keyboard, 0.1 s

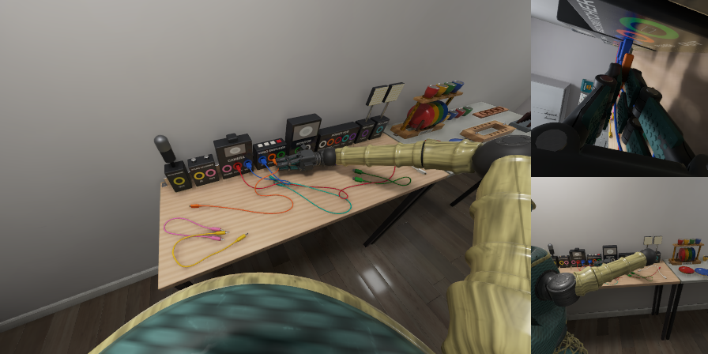R 65 515 579, -98 2 -20, 2 100 0, 8. Base. Head 5 46. Camera 1416, 0 72 70, 100 0 0

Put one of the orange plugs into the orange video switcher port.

> w1 x8
